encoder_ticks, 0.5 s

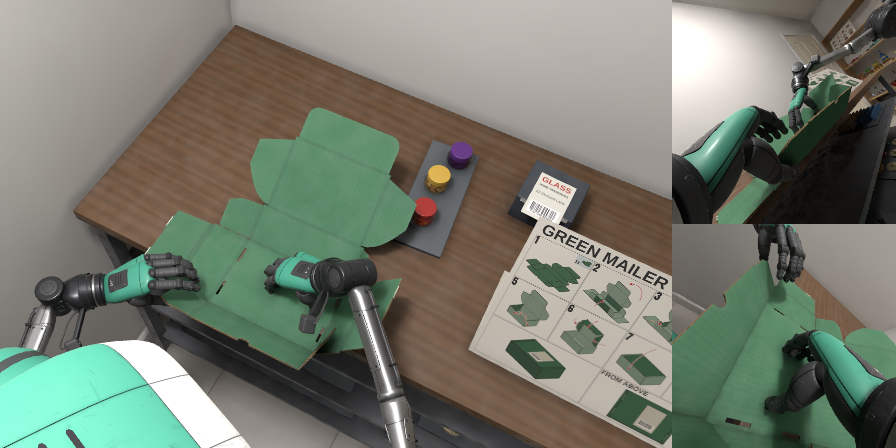R joints 46 11 -47 82 60 -74 -40, 476 70 17, 0 1 -100, 10 100 1, 77, tips 15 0 124, 21 93 125, 4 92 125, -13 94 121, -28 95 107. L joints -17 16 25 104 114 -71 -91, 384 247 41, 49 -64 -59, -36 47 -81, 51, tips 15 -14 125, 21 -80 125, 4 -80 125, -13 -80 121, -28 -80 109. Torso joints 271. Base. Camera 39 -180 1124, 48 19 -85, 45 -89 5
2566,2171,1510,2980,2727,1210,1589,77,15,0,124,21,93,125,4,92,125,-13,94,121,-28,95,107,1858,2227,2331,3233,3340,1237,1013,51,15,-14,125,21,-80,125,4,-80,125,-13,-80,121,-28,-80,109,271,0,0,2048

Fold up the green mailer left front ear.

2563,2165,1503,2955,2723,1217,1582,81,16,2,125,21,93,125,2,103,126,-13,94,121,-28,95,107,2009,2307,2261,3114,3351,1164,1043,47,15,-16,125,21,-78,125,4,-78,125,-13,-78,121,-27,-81,109,270,0,0,2048
